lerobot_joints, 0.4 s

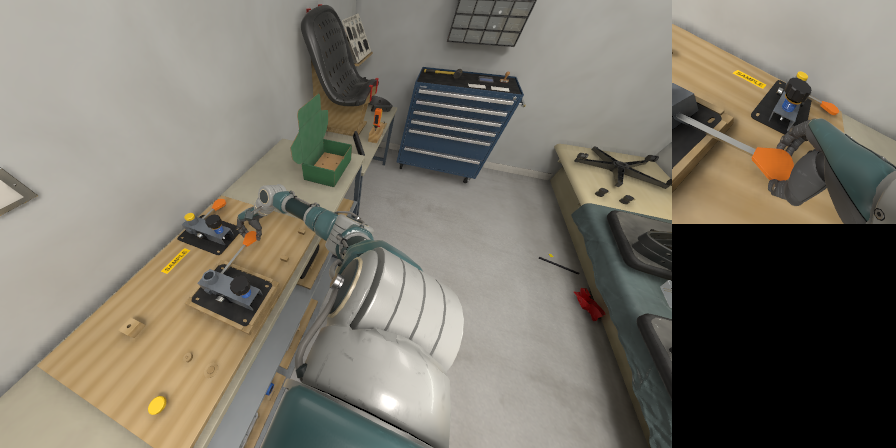R joints 23 44 -7 57 70 -53 -23, 579 -454 76, 0 24 -97, 100 -1 0, 40, tips 14 16 124, 24 71 126, 6 70 125, -10 43 56, -22 42 51. Torso joints 812. Base. Head -68 49. Camera 83 -81 750, 24 -61 -76, -93 -37 0
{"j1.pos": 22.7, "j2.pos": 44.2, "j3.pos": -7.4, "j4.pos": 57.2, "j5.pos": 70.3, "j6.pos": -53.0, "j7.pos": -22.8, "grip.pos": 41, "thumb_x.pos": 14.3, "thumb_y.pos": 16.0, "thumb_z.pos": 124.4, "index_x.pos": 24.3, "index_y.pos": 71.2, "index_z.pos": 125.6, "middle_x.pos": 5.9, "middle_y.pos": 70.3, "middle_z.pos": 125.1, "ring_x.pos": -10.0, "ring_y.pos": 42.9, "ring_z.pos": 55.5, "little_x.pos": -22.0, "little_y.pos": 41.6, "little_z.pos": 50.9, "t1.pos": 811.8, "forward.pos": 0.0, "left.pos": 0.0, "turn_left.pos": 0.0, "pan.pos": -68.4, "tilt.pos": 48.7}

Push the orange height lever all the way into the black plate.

{"j1.pos": 19.8, "j2.pos": 43.7, "j3.pos": -8.3, "j4.pos": 64.0, "j5.pos": 67.1, "j6.pos": -52.1, "j7.pos": -16.3, "grip.pos": 26, "thumb_x.pos": 18.5, "thumb_y.pos": 55.9, "thumb_z.pos": 111.4, "index_x.pos": 21.6, "index_y.pos": 49.5, "index_z.pos": 118.6, "middle_x.pos": 5.1, "middle_y.pos": 53.1, "middle_z.pos": 119.3, "ring_x.pos": -10.1, "ring_y.pos": 43.2, "ring_z.pos": 55.2, "little_x.pos": -21.2, "little_y.pos": 40.7, "little_z.pos": 51.7, "t1.pos": 811.8, "forward.pos": 0.0, "left.pos": 0.0, "turn_left.pos": 0.0, "pan.pos": -68.3, "tilt.pos": 48.7}
